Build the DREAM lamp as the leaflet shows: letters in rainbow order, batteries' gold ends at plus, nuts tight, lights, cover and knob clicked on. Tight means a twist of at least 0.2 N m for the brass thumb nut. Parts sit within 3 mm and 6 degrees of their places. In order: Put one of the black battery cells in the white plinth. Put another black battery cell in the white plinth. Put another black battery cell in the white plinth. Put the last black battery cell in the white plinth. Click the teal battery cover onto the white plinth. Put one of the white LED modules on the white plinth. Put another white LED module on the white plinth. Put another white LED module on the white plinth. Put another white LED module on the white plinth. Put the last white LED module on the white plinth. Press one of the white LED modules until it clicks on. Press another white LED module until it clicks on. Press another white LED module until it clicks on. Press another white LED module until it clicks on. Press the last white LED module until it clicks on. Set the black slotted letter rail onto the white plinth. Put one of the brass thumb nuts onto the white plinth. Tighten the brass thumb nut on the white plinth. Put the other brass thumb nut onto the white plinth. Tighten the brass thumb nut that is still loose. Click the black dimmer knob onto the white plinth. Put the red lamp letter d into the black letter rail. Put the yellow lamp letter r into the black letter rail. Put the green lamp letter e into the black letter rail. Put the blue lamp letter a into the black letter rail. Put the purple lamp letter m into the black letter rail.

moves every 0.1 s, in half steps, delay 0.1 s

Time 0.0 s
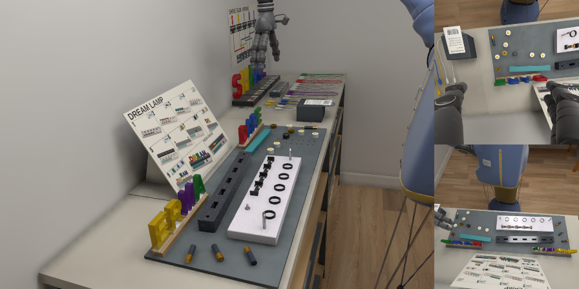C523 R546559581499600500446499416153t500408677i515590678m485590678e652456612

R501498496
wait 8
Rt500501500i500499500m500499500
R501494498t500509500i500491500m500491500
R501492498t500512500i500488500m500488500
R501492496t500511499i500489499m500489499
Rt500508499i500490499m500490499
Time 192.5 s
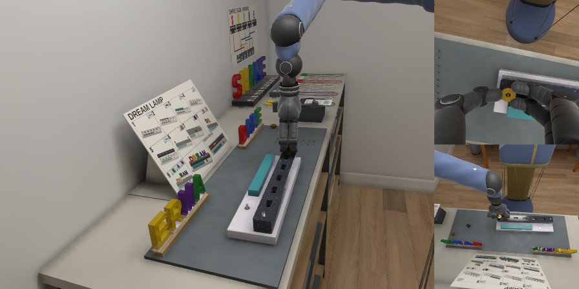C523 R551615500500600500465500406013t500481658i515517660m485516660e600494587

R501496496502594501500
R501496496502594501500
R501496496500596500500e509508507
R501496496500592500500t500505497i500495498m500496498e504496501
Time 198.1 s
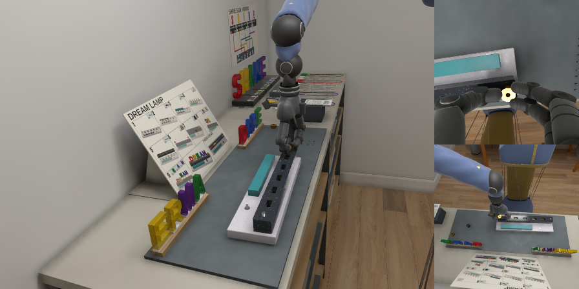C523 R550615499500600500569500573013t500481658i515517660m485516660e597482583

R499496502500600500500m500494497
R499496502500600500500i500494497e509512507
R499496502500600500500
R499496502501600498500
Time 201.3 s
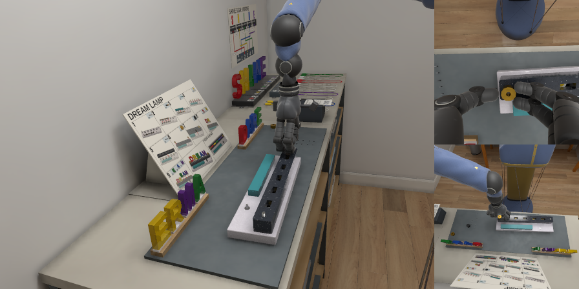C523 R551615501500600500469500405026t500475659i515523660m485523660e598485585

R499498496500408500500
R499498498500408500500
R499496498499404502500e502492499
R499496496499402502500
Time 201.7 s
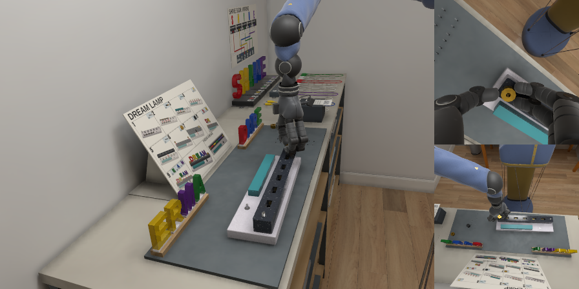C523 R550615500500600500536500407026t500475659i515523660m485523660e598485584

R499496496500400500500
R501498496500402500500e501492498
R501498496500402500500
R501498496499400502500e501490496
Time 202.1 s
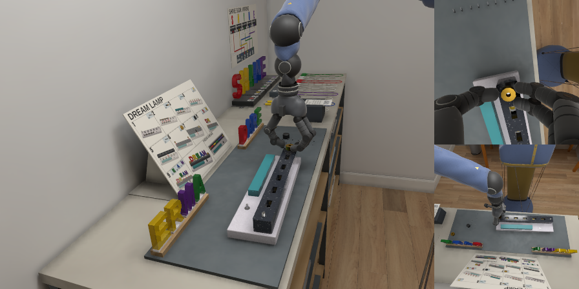C523 R550615500500600500589500455026t500475659i515523660m485523660e597483583

R501498496499402502500
R501496496500402500500
R502496494500400500500e501488498
R502498494500400500500
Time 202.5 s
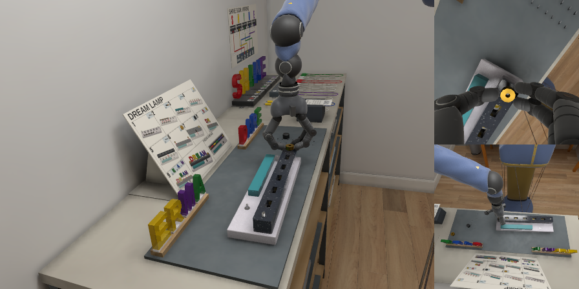C523 R550615500500600500596500527026t500475659i515523660m485523660e597480582

R501498496500402500500
R503498497500402500500e501492498
R503498497499402502500
R503496497499400502500e504488499
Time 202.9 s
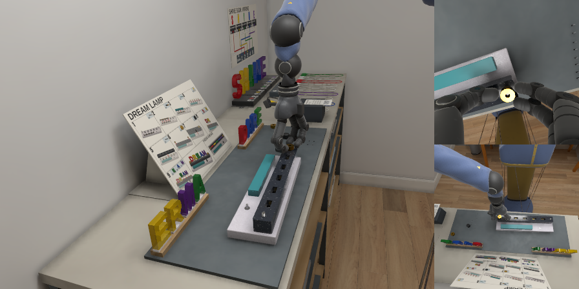C523 R550615499500600500554500584026t500475659i515523660m485523660e596478581

R503496497500400500500
R503496497500400500500
R505498497500402500500e502490499
R504498499500402500500
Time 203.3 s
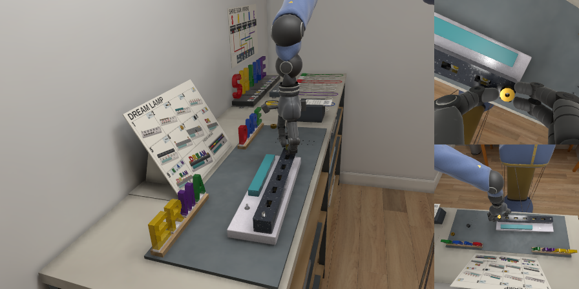C523 R550615499500600500492500600026t500475659i515523660m485523660e596476580

R503498497500406500500t500506500i500495500m500495500
R502498499500420500500e504492501
R502498499500442500500i500495500m500495500
R501496498500470500500t500500499i500499499m500499499
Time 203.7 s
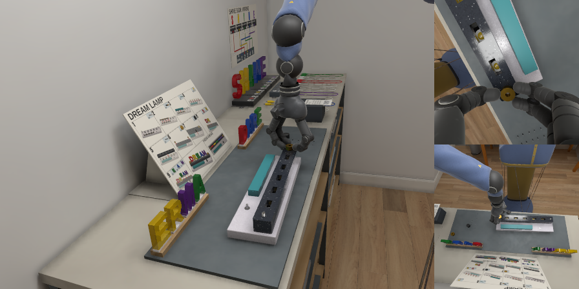C523 R551615499500600500432500573019t500479659i515520660m485520660e595473579

R501496498500490500500t500508494i500493496m500493496
Rt500517489i500486492m500487493
Rt500521487i500483491m500485492
R501496498500508500500t500519488i500484491
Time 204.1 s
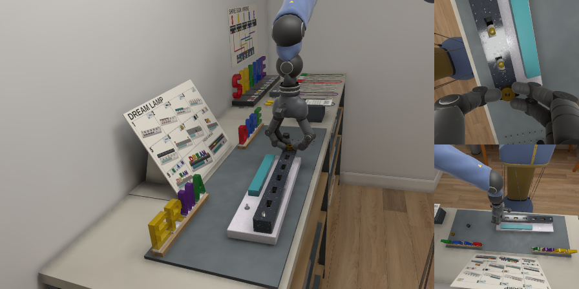C523 R551615499500600500422500563015t500480658i515518660m485517659e595472579

R501496498500530500500t500519489i500483491m500484492
R501496498500554500500t500518490i500483492m500485493e505508505
R499498498500578500500t500517490i500484492m500486493
R499498498499594498500t500516491i500485493m500487494
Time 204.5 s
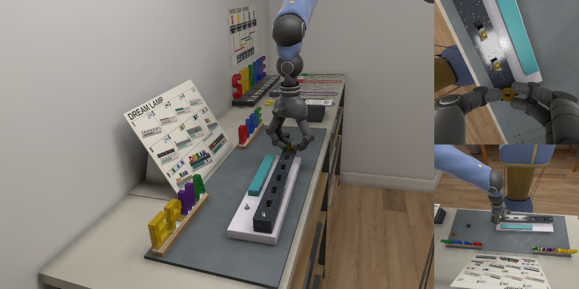C523 R551615499500600500442500582014t500481658i515518660m485517659e595474579

R499498498498600499500t500515492i500487493m500488494e509518511
R499498498500602500500t500514492i500488493m500489494
R497498497500602500500t500513493i500489494m500490495
R497498497498600499500t500512493e508516509
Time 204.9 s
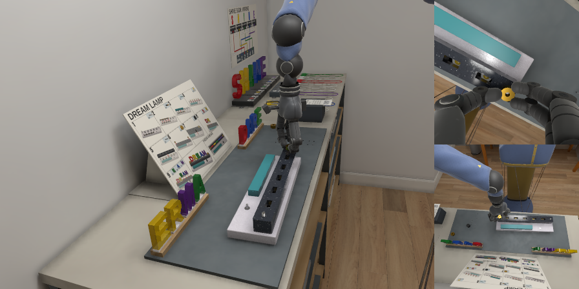C523 R550615499500600500511500599015t500480658i515517660m485517660e595477581

R496498499498600499500m500491495
R496498499500600500500t500512494m500491496
R496498499500600500500e509518511
R498498499500600500500t500511494
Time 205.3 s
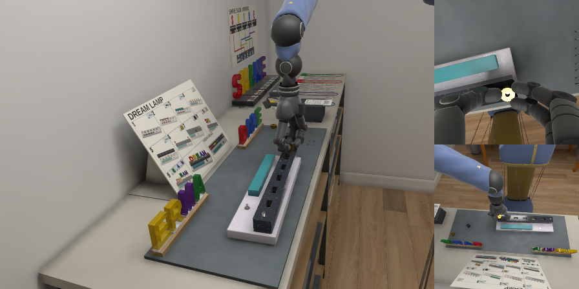C523 R550615499500600500575500567015t500481658i515518660m485517660e596479582

R498498499500602500500e508514509
R498498501500602500500
R498498501499600502500
R499498502501600502500e511516512
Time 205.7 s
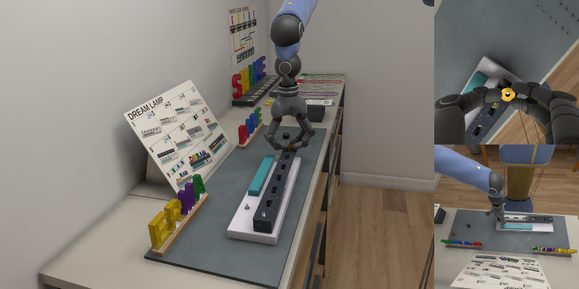C523 R550615500500600500600500508015t500481658i515518660m485518660e596481582

R499498502502600501500
R500498500500600500500e510512509
R500498500500602500500
R500498500502602501500
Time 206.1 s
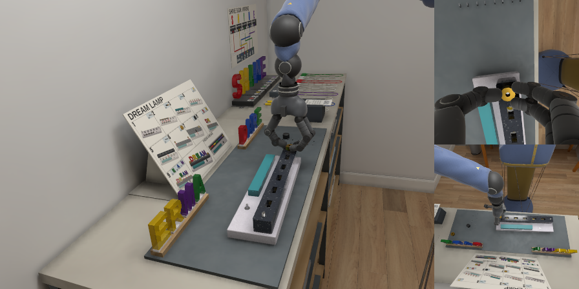C523 R550615500500600500574500432015t500481658i515518660m485518660e598484584

R500498500502600501500e505514505
R500498500502598501500
R500498500502598501500e508512509
R501498498500598500500
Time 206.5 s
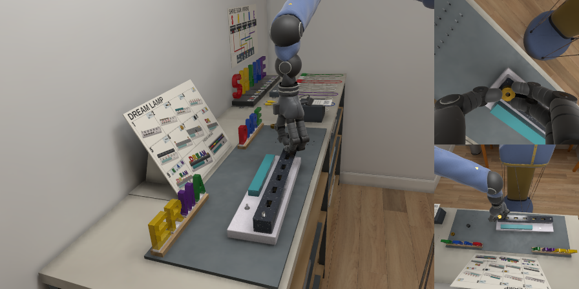C523 R550615500500600500510500401015t500481658i515518660m485517660e598487585

R501498498502596501500e505512505
R501498498502596501500
R501498498502596501500e503510503
R501498498501596498500
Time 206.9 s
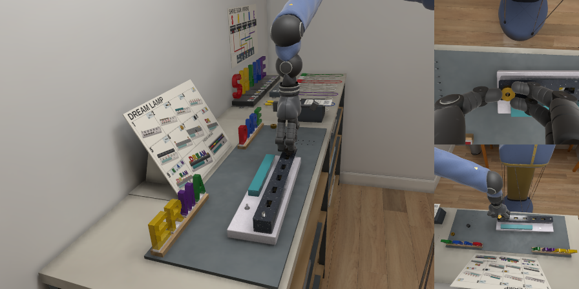C523 R551615500500600500443500418015t500481658i515518660m485517660e599489586

R501498498501596498500e503510503
R501498496502596499500t500510495
R501498496502594501500t500508496i500492495m500493497
R499498496500582500500t500503499i500497499m500498499e507510506
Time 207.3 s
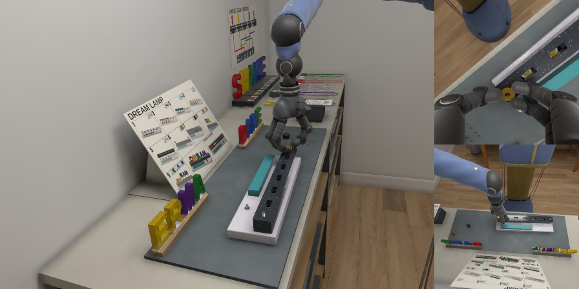C523 R551615500500600500406500465015t500481658i515518660m485517660e599491586

R501498498500560500500t500499500i500501500m500501500
R501498498501512498500t500498500i500503500m500502500
R499498498501464498500t500497499i500504500m500504500
R499498498500430500500t500497499i500504500m500505500e502494501
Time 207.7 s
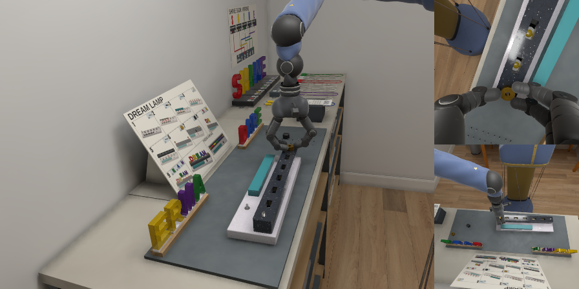C523 R551615500500600500400500504018t500479659i515519661m485518660e600492587

R500498500500412500500t500497499
R502498501500406500500m500502500e504492501
R501498498500406500500t500499500i500501500
R501496498499406502500t500500501e504492499
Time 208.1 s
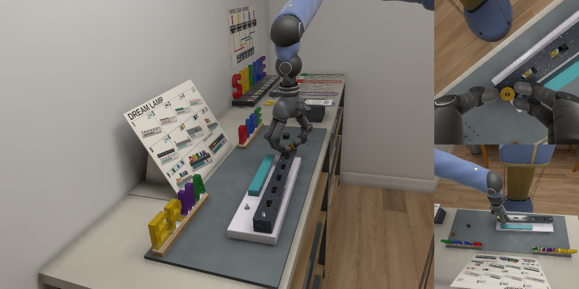C523 R551616500500600500419500441025t500475658i515523661m485523660e599490586

R501498498500404500500t500501501
R499498498500404500500e502492501
R499496498500404500500
R499496498500406500500e502490501
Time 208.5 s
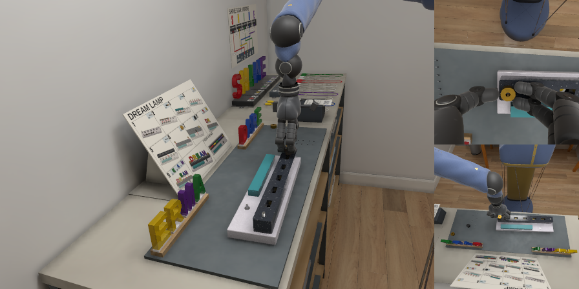C523 R550616500500600500478500403025t500475659i515523661m485523660e598487585

R501498498500406500500
R499498498499404502500e502494499
R499498496499402502500
R499496496500402500500e502490501
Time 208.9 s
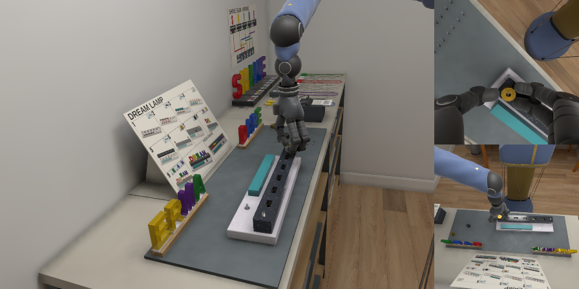C523 R550616500500600500546500411025t500476659i515523661m485523660e598485584

R501498496500400500500
R499498496500400500500e502490501
R501498496500402500500
R499496496500402500500e502488501
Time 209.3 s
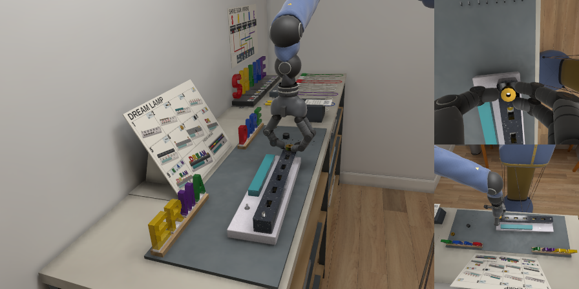C523 R550616500500600500594500465025t500476659i515523661m485523660e597483583

R502498494499400502500
R502498494499400502500e499488496
R503498497500402500500
R501496496500402500500
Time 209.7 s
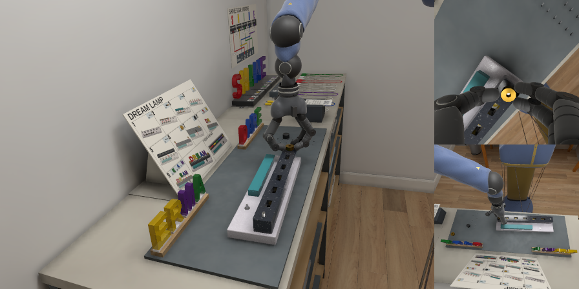C523 R550616500500600500593500537025t500476659i515523661m485523660e596480582

R503498497500402500500e504492501
R503496497500400500500
R503496497500400500500e501488498
R504498495499400502500
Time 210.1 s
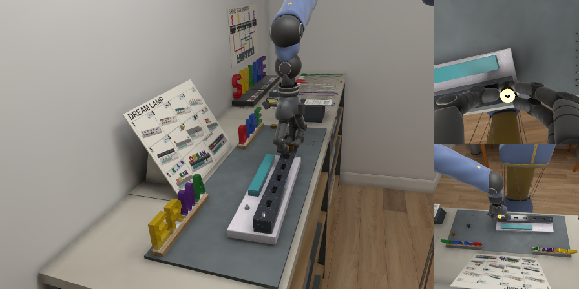C523 R550616499500600500552500585025t500476659i515523661m485523660e596478581

R503498497499402502500e501490496
R504498499500402500500
R502496499500400500500
R503498497500402500500t500502500i500497499m500498500e502490499
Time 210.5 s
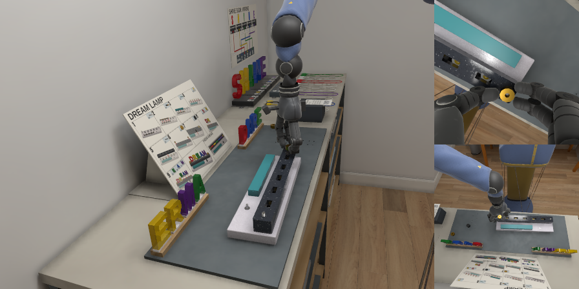C523 R550616499500600500482500598025t500476659i515523661m485523660e595475580

R503498497500414500500t500505500i500494499m500495500
R502496499500432500500
R502496499500458500500t500504500i500495500m500495500
Rt500505497i500496498m500496498
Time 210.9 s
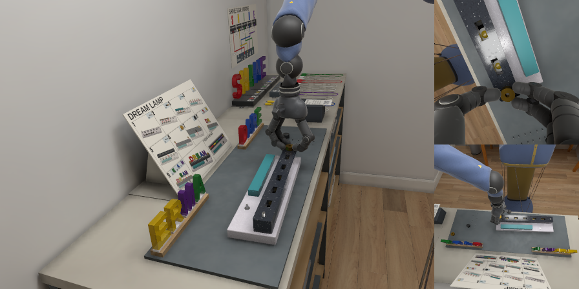C523 R551616499500600500425500566018t500479659i515518660m485519660e595473579

R501498498t500513491i500490494m500490494
Rt500520486i500484490m500484490
R501496498500502500500t500518489i500486492m500485492
R501496498500518500500t500518489i500484492m500484492e503502503
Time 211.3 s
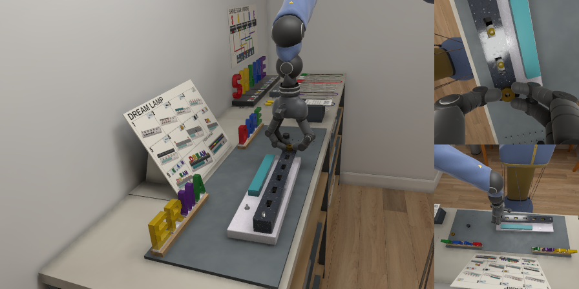C523 R551616499500600500423500563015t500480658i515517659m485518659e595473579

R501496498500542500500t500518490i500485493
R501496498500568500500t500517491m500485493
R501496498499586498500t500516491i500487493m500486493e508514509
R499498498499594498500t500515491m500487493
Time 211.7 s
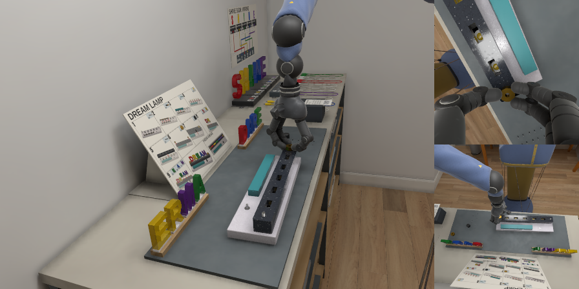C523 R550616499500600500450499587015t500481658i515517660m485518660e595474579

R499498498500596500500t500513492i500489494m500488494
R499498498500598500500t500512493m500489494e507518510
R499498498500596500500i500490495
R499498498500596500500t500511494m500490495e509514511
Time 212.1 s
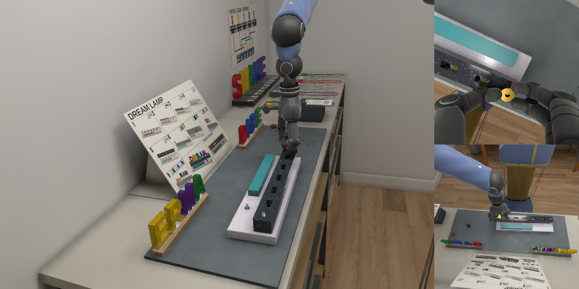C523 R550616499500600500519500598015t500480658i515517660m485518660e595477580

R499498498498596499500
R499498498498596499500e511514512
R499498498500596500500i500491495
R499498498502596501500
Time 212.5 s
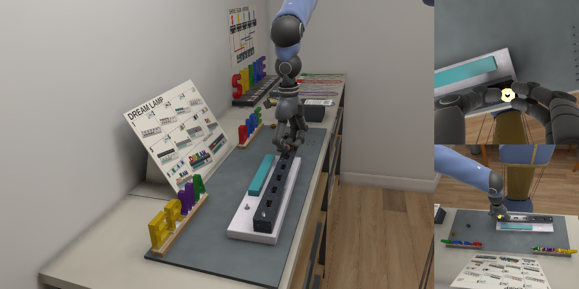C523 R550616499500600500572500569015t500480658i515517660m485518660e596479581

R499498498499596502500e511516512
R498498499499596502500
R500498500500596500500
R500498500500588500500t500506497i500494497m500494497e510514509
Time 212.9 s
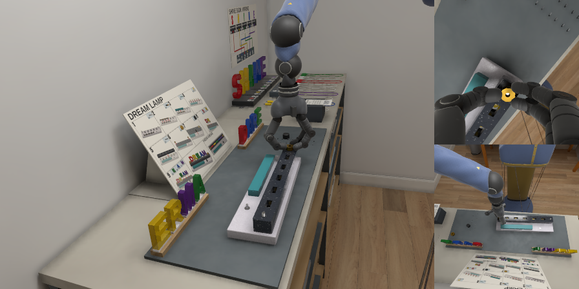C523 R550616500500600500600500496015t500481658i515517660m485518660e597482583

R501498498500574500500t500501500i500499500m500499500
R499498498501542502500t500499500i500501500m500501500
R499498498501494502500t500497500i500503500m500503500
R499498496500460500500t500508496i500493497m500493497
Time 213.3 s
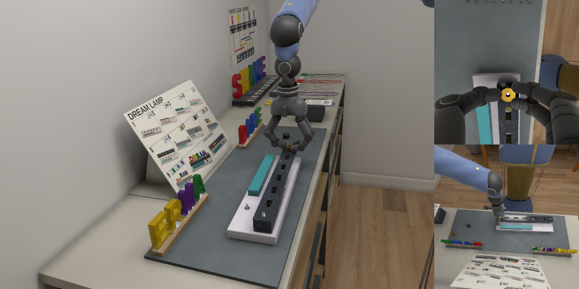C523 R550616500500600500590500456017t500480659i515519660m485519661e597483583

R501498496500448500500t500517491i500486493m500485493e504492501
R501496496500456500500t500523486i500479489m500480489
R501496498500476500500m500480489
hold
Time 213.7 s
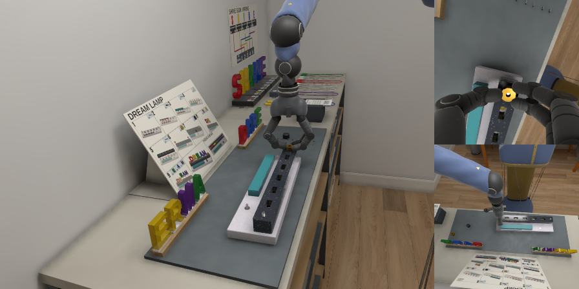C523 R550616500500600500599500484015t500482658i515519660m485519660e597482583

hold
R502496499501520502500
R502498499501544502500
R502498501500568500500
